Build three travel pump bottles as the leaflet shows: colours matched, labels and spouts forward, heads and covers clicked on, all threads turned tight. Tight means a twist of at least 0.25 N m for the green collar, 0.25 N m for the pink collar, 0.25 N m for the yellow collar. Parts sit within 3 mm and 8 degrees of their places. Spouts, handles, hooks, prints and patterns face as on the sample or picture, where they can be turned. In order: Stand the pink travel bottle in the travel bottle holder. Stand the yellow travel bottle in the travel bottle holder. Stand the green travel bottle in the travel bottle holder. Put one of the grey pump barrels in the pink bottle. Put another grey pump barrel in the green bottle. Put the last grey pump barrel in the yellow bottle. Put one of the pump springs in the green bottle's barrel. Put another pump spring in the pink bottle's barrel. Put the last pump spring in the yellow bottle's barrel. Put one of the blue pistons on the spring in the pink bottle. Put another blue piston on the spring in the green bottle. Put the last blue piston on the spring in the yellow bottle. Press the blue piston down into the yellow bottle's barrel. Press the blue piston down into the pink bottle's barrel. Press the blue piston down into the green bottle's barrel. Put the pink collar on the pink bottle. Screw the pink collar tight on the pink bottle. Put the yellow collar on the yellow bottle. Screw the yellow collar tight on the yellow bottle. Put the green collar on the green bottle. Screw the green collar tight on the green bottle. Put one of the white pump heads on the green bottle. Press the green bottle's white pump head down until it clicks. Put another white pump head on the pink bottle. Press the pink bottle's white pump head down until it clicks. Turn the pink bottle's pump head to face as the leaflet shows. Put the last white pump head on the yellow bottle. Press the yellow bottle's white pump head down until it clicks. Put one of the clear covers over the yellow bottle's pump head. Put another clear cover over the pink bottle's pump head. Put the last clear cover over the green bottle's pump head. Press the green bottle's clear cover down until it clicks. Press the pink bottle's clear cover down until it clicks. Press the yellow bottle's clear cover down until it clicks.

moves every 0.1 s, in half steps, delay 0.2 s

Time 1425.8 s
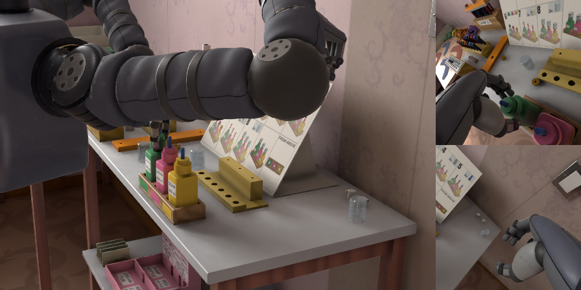C520 R540566523500600500578500562037t515521625i524573625m506573625r490540566l479539560e520543430 L467616584500600500489500401038t515480625i524427625m506427625r490460566l478461560e428537622

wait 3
L500500500502502500500
L498500500
hold
hold
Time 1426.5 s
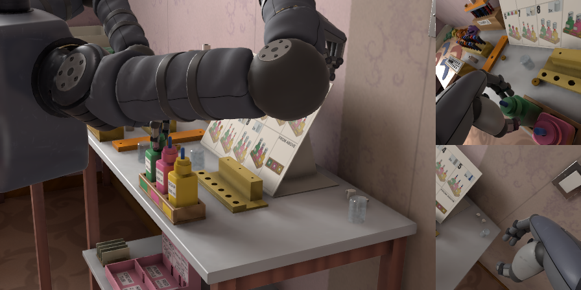C520 R540566523500600500578500562037t515521625i524573625m506573625r490540566l479539560e520543430 L467616584500600500488500401038t515480625i524427625m506427625r490460566l478461560e428537622

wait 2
L500500500500498498500
hold
L500500500
L500500500500498500500
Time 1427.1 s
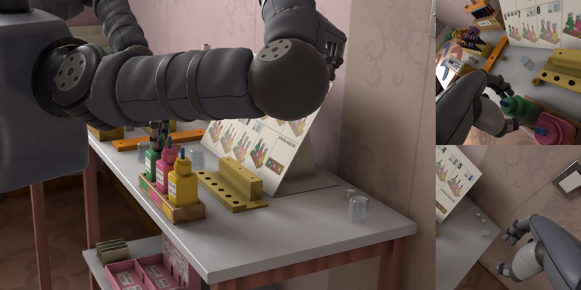C520 R540566523500600500578500562037t515521625i524573625m506573625r490540566l479539560e520543430 L467616584500600500488500401038t515480625i524427625m506427625r490460566l478461560e428537622

hold
hold
L500500500
hold
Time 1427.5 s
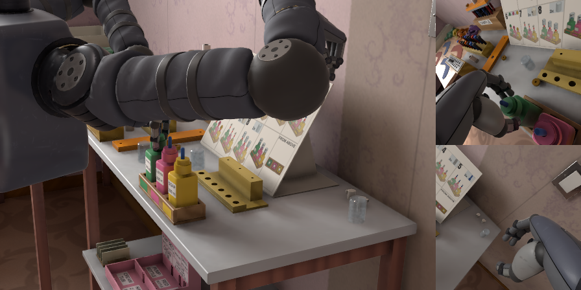C520 R540566523500600500578500562037t515521625i524573625m506573625r490540566l479539560e520543430 L467616584501600500489500401038t515480625i524427625m506427625r490460566l478461560e428538622

hold
L500500500498502500500
hold
L500500500
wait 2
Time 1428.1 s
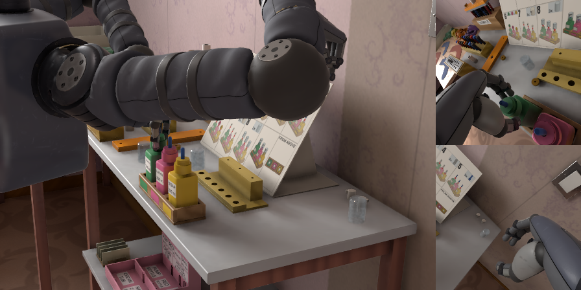C520 R540566523500600500578500562037t515521625i524573625m506573625r490540566l479539560e520543430 L467616584500600499488499401038t515480625i524427625m506427625r490460566l478461560e427538622

hold
hold
hold
L500500500502500501500
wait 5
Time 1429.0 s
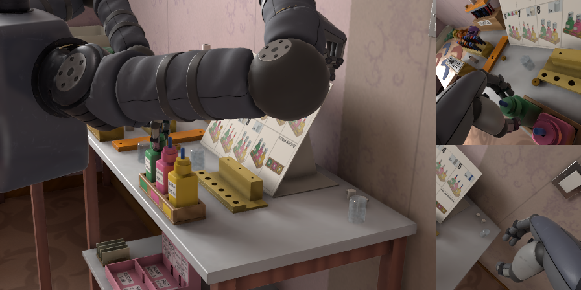C520 R540566523500600500578500562037t515521625i524573625m506573625r490540566l479539560e520543430 L467616584500600500488500401038t515480625i524427625m506427625r490460566l478461560e428538622

hold
L498498500
L498498500498500499500
hold
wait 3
